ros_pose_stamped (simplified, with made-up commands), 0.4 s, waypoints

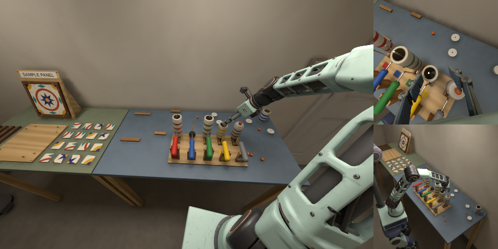R 553 18 190, 28 37 -89, 81 -59 1, 74. Base. Camera -1 152 675, 68 14 -72, 21 -98 0
pose: {position: {x: 0.5533, y: 0.0179, z: 0.1897}, orientation: {x: -0.864, y: -0.443, z: -0.215, w: 0.104}}
gripper: {position: 0.0742}
base: {forward: 0.0000, left: 0.0000, turn_left: 0.000}

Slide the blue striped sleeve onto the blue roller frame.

pose: {position: {x: 0.6032, y: -0.0714, z: 0.2117}, orientation: {x: -0.925, y: -0.284, z: -0.245, w: 0.064}}
gripper: {position: 0.0772}
base: {forward: -0.0002, left: -0.0002, turn_left: 0.000}
